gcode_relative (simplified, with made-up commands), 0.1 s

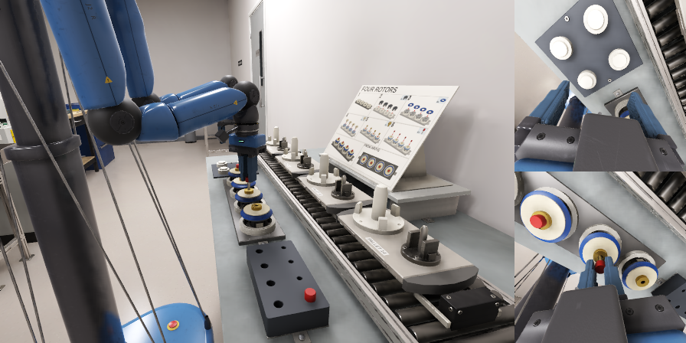R 392 -46 65, 0 -1 -100, 71 -70 0, 16. L 389 339 90, 0 0 -100, 72 -70 0, 94. Base. Camera 282 -776 322, 17 93 -31, 98 -19 -3

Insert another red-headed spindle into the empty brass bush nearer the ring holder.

T1 G91 G1 X-0.1 Y0.1 Z-5.6 A0.0 B0.0 C0.0 S0.5
